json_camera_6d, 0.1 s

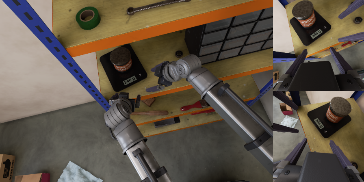R 62 -46 833, -41 13 90, 24 -94 24, 80. L -36 22 818, 8 -22 97, 99 7 -7, 80. Camera 1242, -15 -40 -91
{"right": {"position": [0.062, -0.046, 0.833], "rotation": [-0.877, -0.321, -0.357, 0.244, -0.938, 0.245], "gripper": 0.080}, "left": {"position": [-0.036, 0.022, 0.818], "rotation": [0.057, -0.972, -0.226, 0.995, 0.075, -0.070], "gripper": 0.080}}

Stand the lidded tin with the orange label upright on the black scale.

{"done": true}
